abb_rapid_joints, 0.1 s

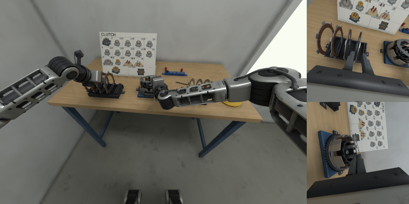R joints 82 19 -113 94 -7 -59 20, 595 4 964, 93 27 -26, 25 7 97, 1. L joints 49 54 -47 104 45 -65 36, 576 278 990, 70 -7 -71, -10 -99 0, 22. Torso joints 437. Base. Head 0 47. Camera 120 0 1310, 68 0 -73, 0 -100 0
T_ROB_R: MoveAbsJ [81.5,19.4,-112.5,94.3,-7.2,-59.1,19.6], vmax, fine, tool0;
T_ROB_R: g_MoveTo 1.5;
T_ROB_L: MoveAbsJ [49.1,54.5,-46.7,104.4,45.0,-65.1,36.0], vmax, fine, tool0;
T_ROB_L: g_MoveTo 22.2;
Set_torso [437.4];
Set_base [0.0,0.0,0.0];
Set_head [0.1,47.0];

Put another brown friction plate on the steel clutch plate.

T_ROB_R: MoveAbsJ [79.2,18.7,-112.7,92.2,-9.8,-58.8,20.8], vmax, fine, tool0;
T_ROB_R: g_MoveTo 0.1;
T_ROB_L: MoveAbsJ [49.0,53.2,-47.2,102.1,44.2,-63.8,35.1], vmax, fine, tool0;
